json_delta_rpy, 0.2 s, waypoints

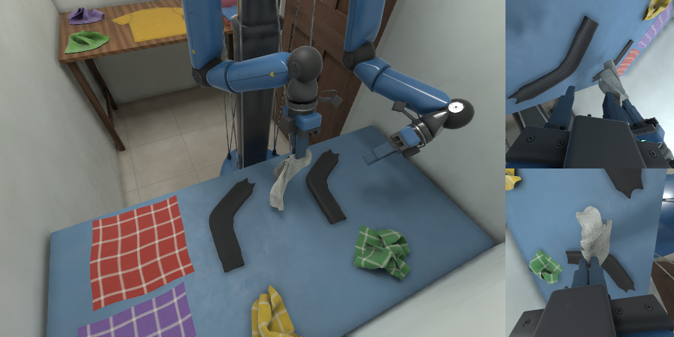R 369 -86 947, 26 -1 -97, -96 -6 -26, 6. L 437 113 907, -15 -78 -61, 29 -63 73, 47. Base. Camera 718 -380 1444, -55 25 -79, 39 92 2

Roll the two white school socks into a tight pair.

{"right": {"position": {"x": 2.9, "y": 2.0, "z": 8.7}, "rotation": {"roll": 0.0, "pitch": -1.5, "yaw": -0.5}, "grip": 0.08}, "left": {"position": {"x": -5.6, "y": -5.6, "z": -1.9}, "rotation": {"roll": -2.3, "pitch": 6.6, "yaw": 2.9}}, "base": {"forward": 0.0, "left": -0.1, "turn_left": 0.0}}
